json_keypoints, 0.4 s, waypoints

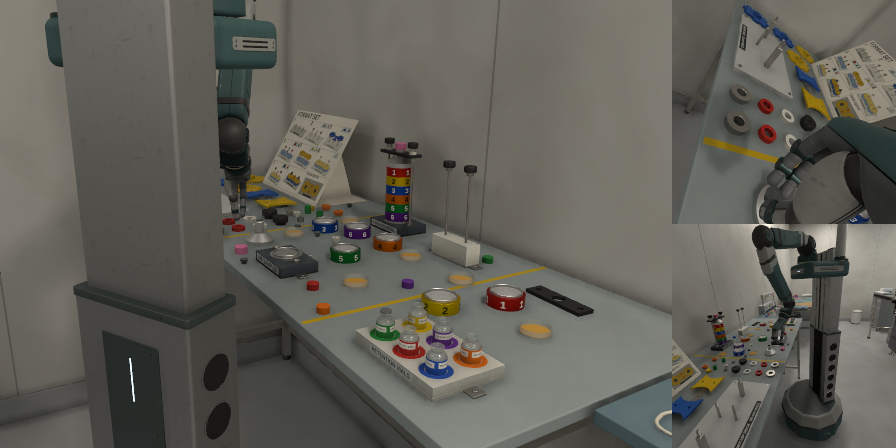R 316 160 87, 4 2 -100, 87 49 4, 12, tips 16 33 124, 23 62 125, 6 59 126. Base. Camera -742 -731 444, 83 48 -27, 51 -86 1
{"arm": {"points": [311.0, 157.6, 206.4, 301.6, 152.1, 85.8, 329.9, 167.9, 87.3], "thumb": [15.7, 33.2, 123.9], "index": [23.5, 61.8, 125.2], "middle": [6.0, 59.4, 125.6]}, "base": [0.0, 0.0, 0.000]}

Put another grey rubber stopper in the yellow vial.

{"arm": {"points": [327.3, 71.7, 221.3, 322.5, 71.1, 101.0, 342.1, 75.1, 101.9], "thumb": [15.7, 40.6, 122.0], "index": [23.5, 59.3, 124.1], "middle": [6.0, 52.9, 123.1]}}
